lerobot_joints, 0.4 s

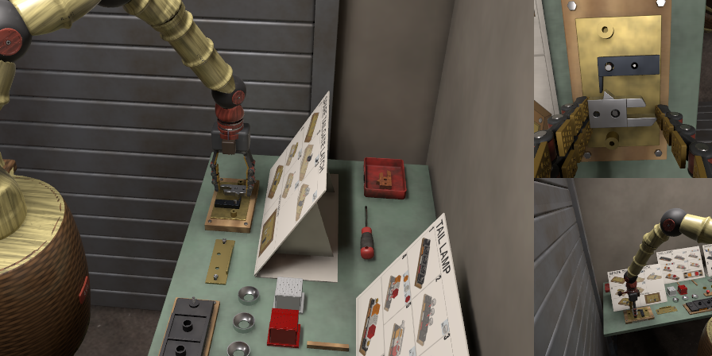R joints -39 30 36 81 -1 32 133, 496 378 52, 1 0 -100, -100 6 -1, 71. Torso joints 263. Base. Camera 647 -972 1078, -4 80 -59, 100 5 0
{"j1.pos": -39.2, "j2.pos": 30.3, "j3.pos": 36.1, "j4.pos": 80.8, "j5.pos": -0.8, "j6.pos": 32.3, "j7.pos": 133.2, "grip.pos": 54, "t1.pos": 262.9, "forward.pos": 0.0, "left.pos": 0.0, "turn_left.pos": 0.0}

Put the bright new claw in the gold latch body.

{"j1.pos": -39.0, "j2.pos": 30.7, "j3.pos": 36.4, "j4.pos": 80.7, "j5.pos": 0.0, "j6.pos": 31.6, "j7.pos": 132.4, "grip.pos": 45, "t1.pos": 262.9, "forward.pos": 0.0, "left.pos": -0.1, "turn_left.pos": 0.0}
